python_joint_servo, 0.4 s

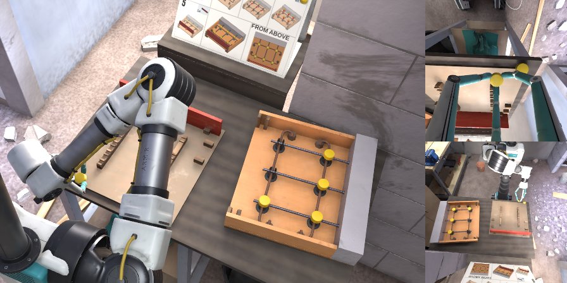R joints 119 -8 -113 138 73 -76 89, 344 137 54, 42 -3 -91, 47 86 19, 25, tips 0 -18 199, 17 10 199, -17 10 199. Torso joints 282. Base. Camera -186 -400 1243, 55 16 -82, 37 -93 6
arm.servo_j([2.080, -0.147, -1.973, 2.406, 1.278, -1.334, 1.556])
arm.gripper.move(0.025)
arm.move_thumb(0.000, -0.018, 0.199)
arm.move_index(0.017, 0.010, 0.199)
arm.move_middle(-0.017, 0.010, 0.199)
torso.move(0.282)
base.move(0.000, 0.000, 0.000)

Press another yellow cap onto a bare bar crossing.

arm.servo_j([2.132, 0.289, -1.962, 2.466, 1.466, -1.215, 1.119])
arm.gripper.move(0.011)
arm.move_thumb(0.000, -0.007, 0.196)
arm.move_index(0.003, 0.002, 0.194)
arm.move_middle(-0.003, 0.001, 0.194)
